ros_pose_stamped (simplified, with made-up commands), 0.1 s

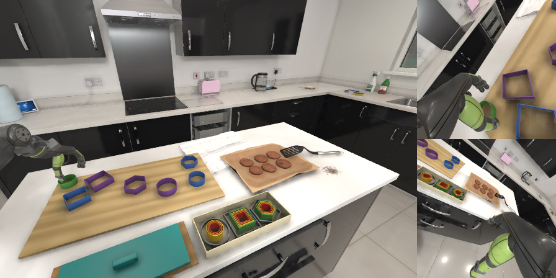R 448 -229 1198, 0 0 -100, 76 65 0, 96, tips 15 -12 123, 21 106 124, 4 106 125, -13 107 122, -28 104 102. L 287 762 1031, 0 -1 -100, -91 -41 0, 68, tips 14 -5 124, 24 -89 126, 7 -89 125, -10 -40 66, -22 -39 59. Base. Camera 99 49 1441, 76 46 -46, 52 -86 0
right_pose: {position: {x: 0.4483, y: -0.2291, z: 1.1982}, orientation: {x: -0.420, y: -0.907, z: -0.001, w: 0.001}}
right_gripper: {position: 0.0960}
right_thumb: {thumb_x: 0.0149, thumb_y: -0.0121, thumb_z: 0.1231}
right_index: {index_x: 0.0211, index_y: 0.1057, index_z: 0.1242}
right_middle: {middle_x: 0.0040, middle_y: 0.1063, middle_z: 0.1253}
right_ring: {ring_x: -0.0125, ring_y: 0.1067, ring_z: 0.1216}
right_little: {little_x: -0.0281, little_y: 0.1044, little_z: 0.1022}
left_pose: {position: {x: 0.2868, y: 0.7623, z: 1.0305}, orientation: {x: 0.840, y: -0.542, z: 0.004, w: 0.002}}
left_gripper: {position: 0.0684}
left_thumb: {thumb_x: 0.0144, thumb_y: -0.0053, thumb_z: 0.1243}
left_index: {index_x: 0.0238, index_y: -0.0885, index_z: 0.1255}
left_middle: {middle_x: 0.0068, middle_y: -0.0890, middle_z: 0.1254}
left_ring: {ring_x: -0.0100, ring_y: -0.0405, ring_z: 0.0659}
left_little: {little_x: -0.0215, little_y: -0.0390, little_z: 0.0593}
base: {forward: 0.0000, left: 0.0000, turn_left: 0.000}

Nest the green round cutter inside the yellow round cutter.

right_pose: {position: {x: 0.4484, y: -0.2292, z: 1.1978}, orientation: {x: -0.420, y: -0.908, z: -0.002, w: 0.001}}
right_thumb: {thumb_x: 0.0149, thumb_y: -0.0120, thumb_z: 0.1231}
left_pose: {position: {x: 0.2728, y: 0.7980, z: 1.0208}, orientation: {x: 0.841, y: -0.541, z: 0.000, w: -0.001}}
left_gripper: {position: 0.0688}
left_thumb: {thumb_x: 0.0145, thumb_y: -0.0052, thumb_z: 0.1243}
left_index: {index_x: 0.0238, index_y: -0.0890, index_z: 0.1255}
left_middle: {middle_x: 0.0068, middle_y: -0.0892, middle_z: 0.1255}
left_little: {little_x: -0.0212, little_y: -0.0391, little_z: 0.0594}
base: {forward: -0.0002, left: 0.0000, turn_left: 0.000}
